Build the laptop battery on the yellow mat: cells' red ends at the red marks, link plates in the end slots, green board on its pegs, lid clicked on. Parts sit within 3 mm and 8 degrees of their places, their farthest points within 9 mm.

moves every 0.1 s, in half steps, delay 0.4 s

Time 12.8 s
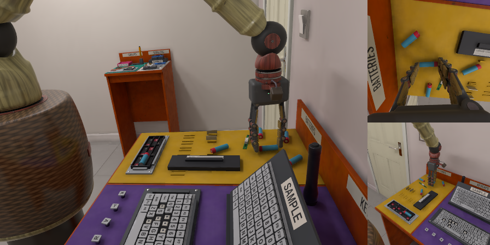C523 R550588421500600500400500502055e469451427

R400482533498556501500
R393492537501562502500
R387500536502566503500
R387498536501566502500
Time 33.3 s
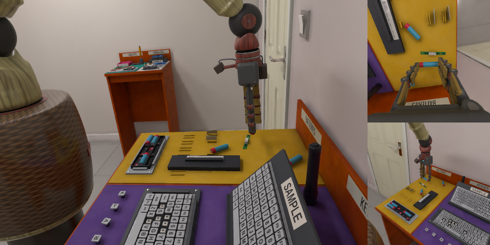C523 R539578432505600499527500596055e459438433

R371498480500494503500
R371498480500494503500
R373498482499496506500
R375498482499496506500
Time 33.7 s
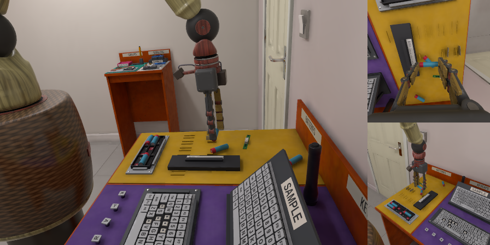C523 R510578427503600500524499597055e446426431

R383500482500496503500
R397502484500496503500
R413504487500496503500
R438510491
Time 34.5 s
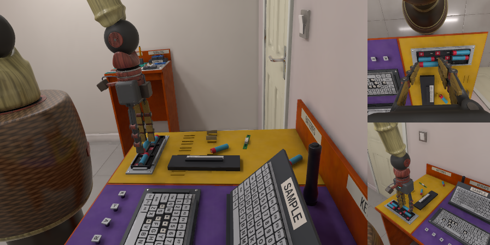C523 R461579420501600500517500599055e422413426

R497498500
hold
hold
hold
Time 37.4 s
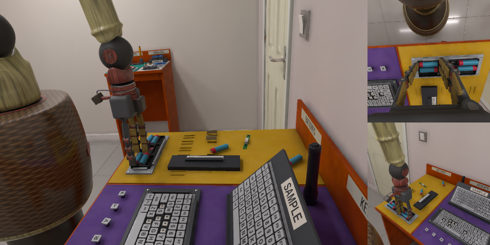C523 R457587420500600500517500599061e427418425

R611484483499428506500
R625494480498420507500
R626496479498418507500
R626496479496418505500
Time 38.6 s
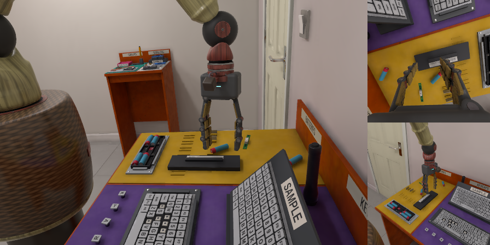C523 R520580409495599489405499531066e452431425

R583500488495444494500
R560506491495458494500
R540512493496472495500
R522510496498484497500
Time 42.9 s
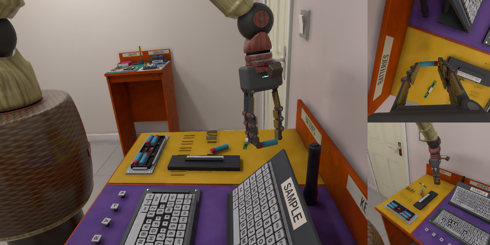C523 R542577409504599484401501486055e461440426

R384498538507580500500
R386498537506580498500
R386498537506578495500
R384498535506576495500
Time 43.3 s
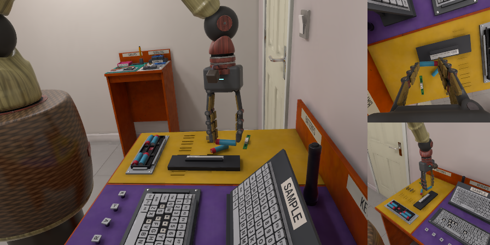C523 R517577417497599490410501544055e451430428

R389498535505574496500
R396500531505572496500
R409502528503562498500
R425504523503552498500
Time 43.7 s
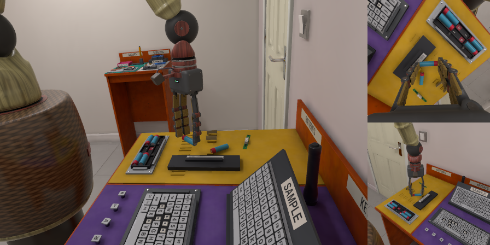C523 R492577425496600497450501587055e439421430

R445510516502538499500
R463514510500526500500
R478512507500514500500
R490504503502506499500
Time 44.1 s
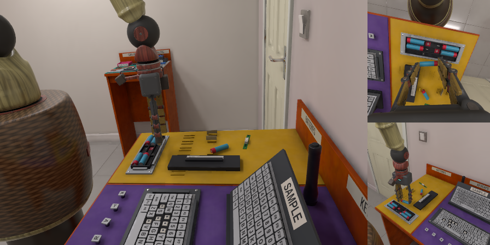C523 R471578431499600500498500600054e427414432

hold
R496498498500500500500
hold
hold
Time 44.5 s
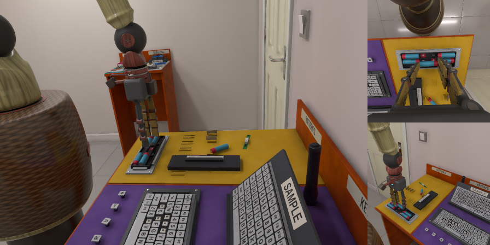C523 R464581434500600500516500599054e424414433

hold
hold
R499498498
hold
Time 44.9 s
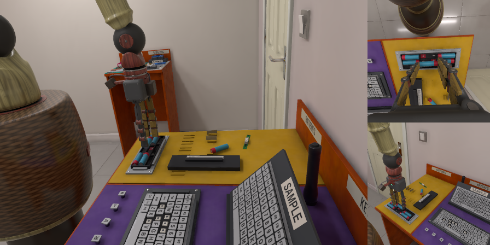C523 R464581434500600500516500599054e424414433

R499498498
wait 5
R499500498
R499502498
R500510500
R500514500
R499516498
R499512498499502498510
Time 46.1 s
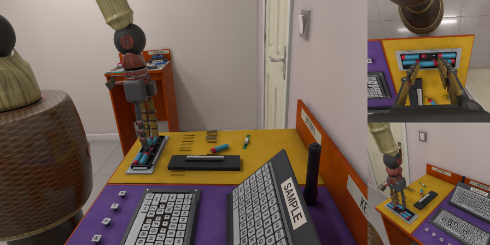C523 R464581433500600500516500599054e425415433

R499506498500502500507
hold
hold
hold
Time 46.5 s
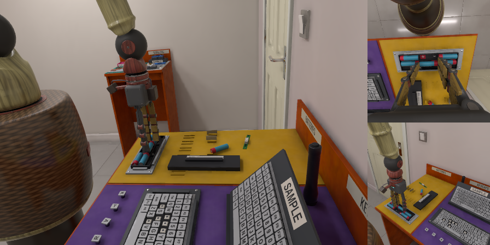C523 R464585433500600500516500599054e428417433

hold
hold
hold
R504490499499504498500
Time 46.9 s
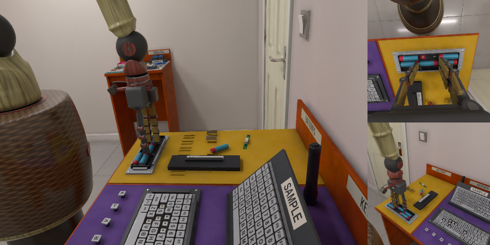C523 R464586433500600500517500599062e429418433

R518480497500510500504
R550470493500526500500
R582466490500544500500
R608474488502558499500
R618488485502564499500
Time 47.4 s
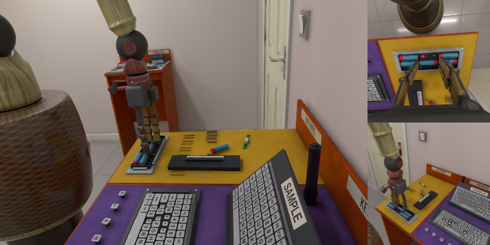C523 R465584433500600500519500598062e428417433

R618496485500564500500
R614496486500560500500
R599498489500554497500
R580502491500544497500
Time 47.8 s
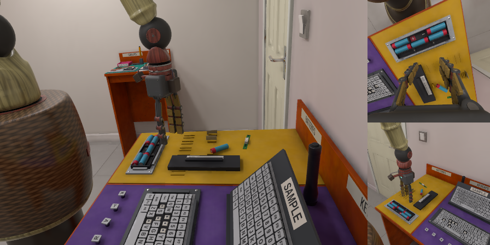C523 R485579431500600500552500585065e432418432

R555508494500532497500
R536512496500522497500
R520508497499512498500
R509504498499506498500
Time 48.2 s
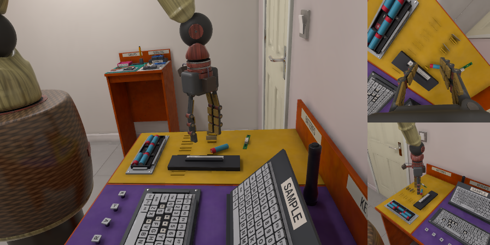C523 R509580428499600500583501555066e444425431

hold
hold
hold
R498498501
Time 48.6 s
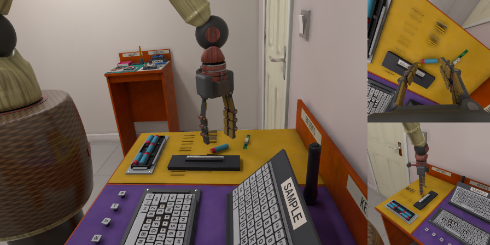C523 R516582427499600500591501542066e450431430

hold
hold
hold
hold
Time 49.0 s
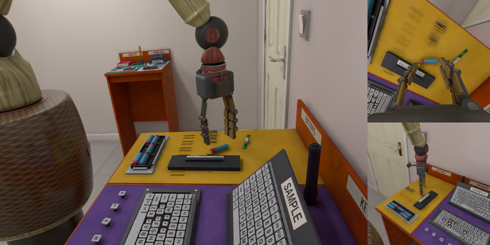C523 R516583427500600500591500542066e450431430

hold
R498500501
R498506501
R498518501
R498526501
R498520501
R498510501502500499483
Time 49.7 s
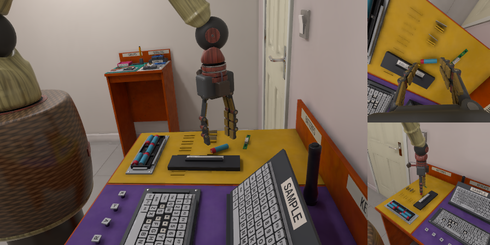C523 R517583427500600500591500542066e451431430

hold
R497500500
hold
hold
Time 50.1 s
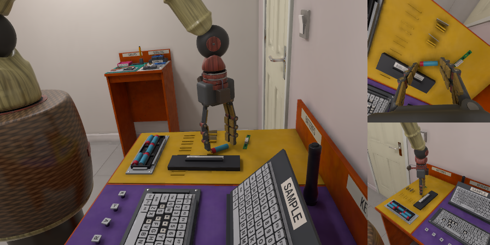C523 R517588427500600500591500542066e453434430

hold
hold
hold
hold
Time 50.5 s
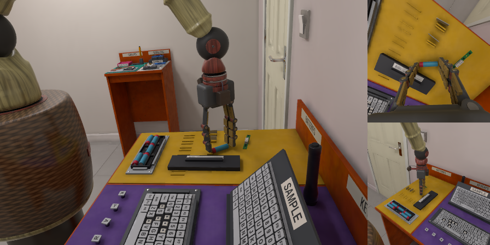C523 R517589427500600501591500542056e453435430

R497490500
R496478501
R487458502499494498500
R472446503499486498500
R438452506498470501500
R402468512500454503500
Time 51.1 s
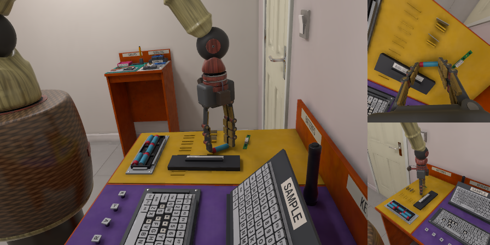C523 R517588427500600501591500542055e453435430

R377484516498444501500
R369494517500438500500
R370498516500436503500
R376500514500440503500
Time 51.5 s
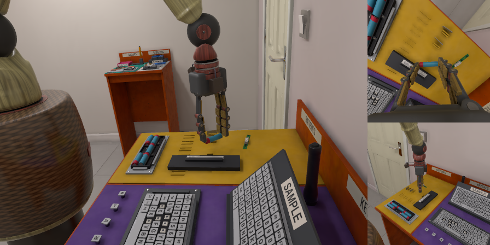C523 R510579428501600500585499553055e445426431

R392502512500448503500
R410504509500456503500
R436510507500468503500
R456514505501480502500
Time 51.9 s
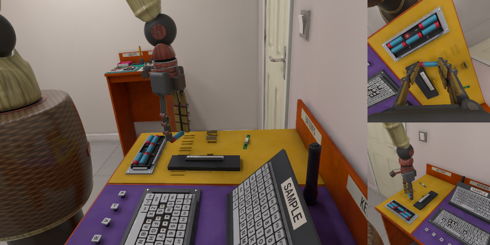C523 R483578432501600500553499585055e430416432

R477512502500488500500
R487506499500494500500
hold
hold
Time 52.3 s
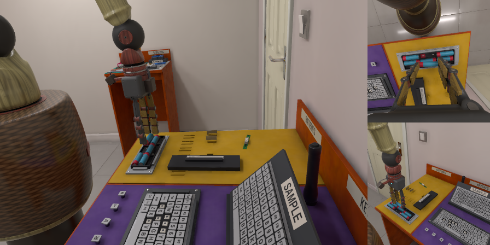C523 R463579434500600500522500598055e422413434

hold
hold
hold
hold
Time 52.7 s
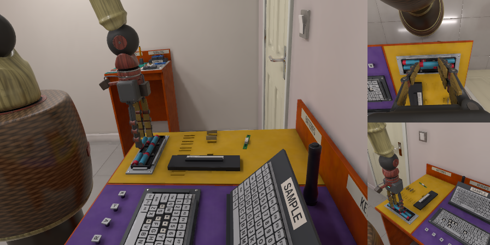C523 R460581434500600500516500599055e422414434

R497500500
R497504500
R499510498
R499514498
R499514498500502500500
R499510498500502500510
R497504500500500500506
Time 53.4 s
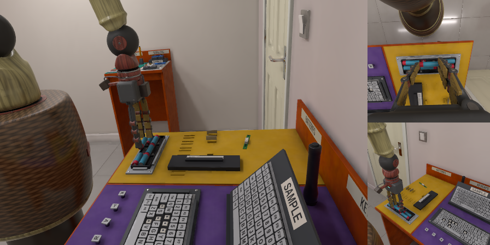C523 R459582434500600500516500599055e423414434

hold
hold
hold
hold
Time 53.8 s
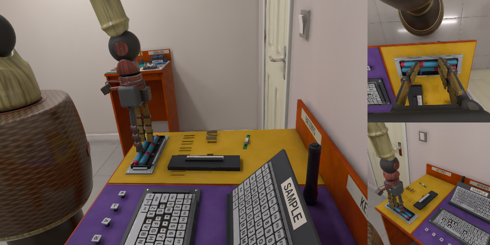C523 R460585434500600500517500599055e426417434

hold
hold
R506492501
R517484503500500500460
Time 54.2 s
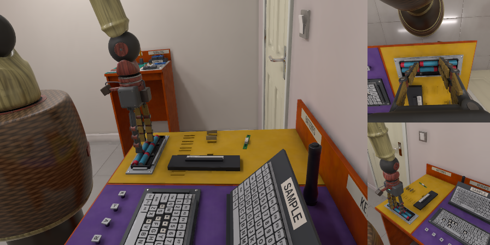C523 R459585434500600500517500599061e426417434

R545474511500502500460
R575468517500504500460
R599476524
R609490527502504499460
R611496525502504499460
R604494523500504497500
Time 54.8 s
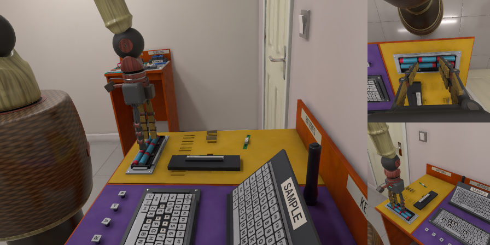C523 R464583435500600500517500598061e426416435

R593494521500504497500
R580496518
R565498514502502499500
R551502512
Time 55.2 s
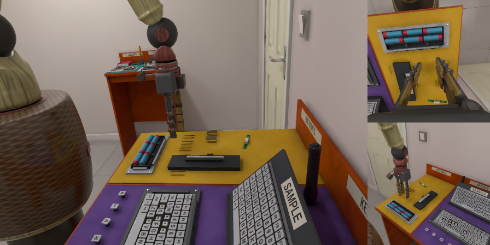C523 R488580441499600500520500598038e435420437

R536508508500502497500
R522514506
R511510502
R504504499
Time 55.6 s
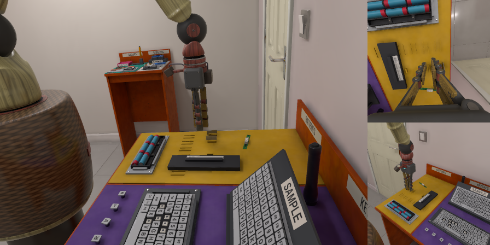C523 R506580445499600500522500597014e444426440

R500500500
hold
hold
hold
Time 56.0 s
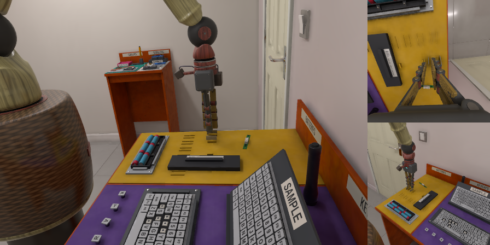C523 R512583447500600500523500597014e448430441

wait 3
R499500498
R499504498
R498514497
R498522497
R497522500
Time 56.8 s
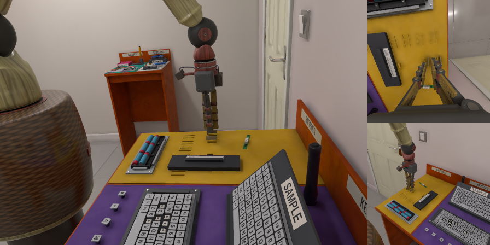C523 R512583447500600500523500597014e448430441

R498516501
hold
R499500498
R499496498500500500486
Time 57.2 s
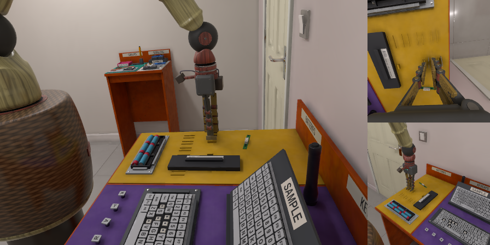C523 R512587446500600500523500597014e450432441

R497498500
hold
hold
hold
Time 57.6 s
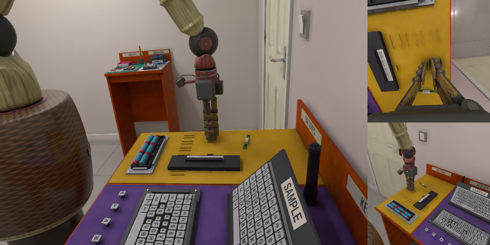C523 R512589446500600500523500597014e451434441

hold
hold
hold
hold
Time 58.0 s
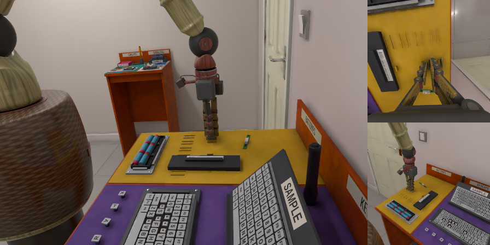C523 R512590446500600500523500597005e451434441

hold
R499490498
R497478500
R488460501
R471448504
R438452511500498500500
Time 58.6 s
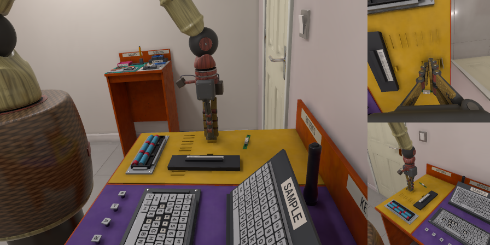C523 R512589446500600500523500597001e451434441

R407468519500496500500
R388484523500494500500
R383494524500494503500
R392500522
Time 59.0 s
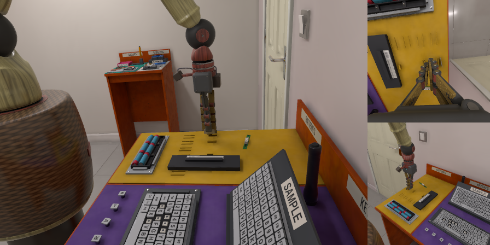C523 R510582447500600500523500597001e446428441

R404500518501496502500
R421502514501496502500
R435504510501496502500
R455510506
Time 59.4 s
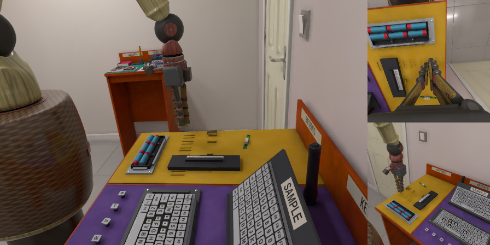C523 R487578452501600500519500598001e433419443

R471514504
R484512502
R493506500
hold
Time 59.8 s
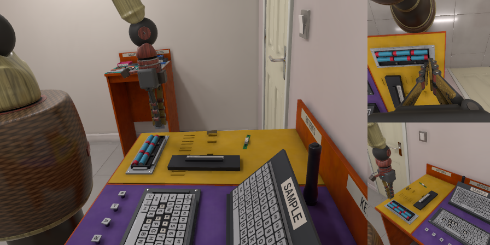C523 R469579455501600500517500599001e425415445

hold
hold
hold
hold
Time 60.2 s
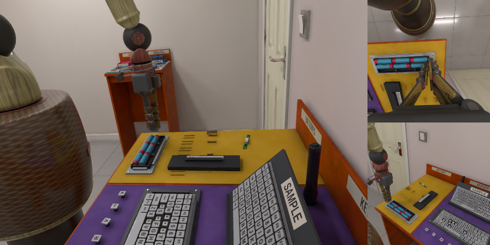C523 R465582456500600500516500599001e425416446

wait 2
R498500497
R498504497
R499510496
R500512497
R499512498
R499508498
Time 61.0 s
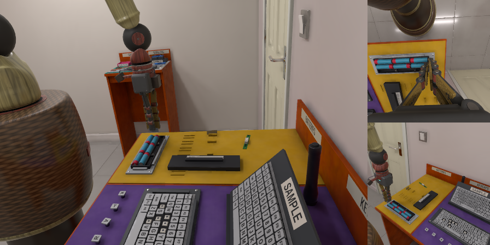C523 R465582456500600500516500599001e425416446

R497504500
R498500501
R498500501
R500500500
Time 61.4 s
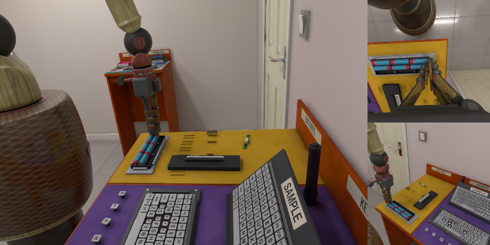C523 R465585456500600500517500599001e428418447

R500500500
hold
hold
R499500498500500500510
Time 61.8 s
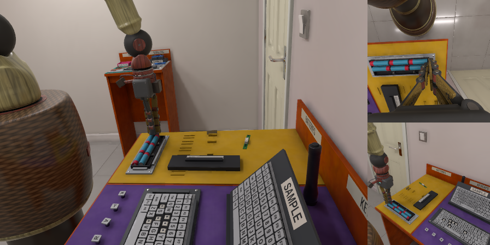C523 R465586456500600500516500599001e428419447

R498498497
R498490497
R498482497
R500484500
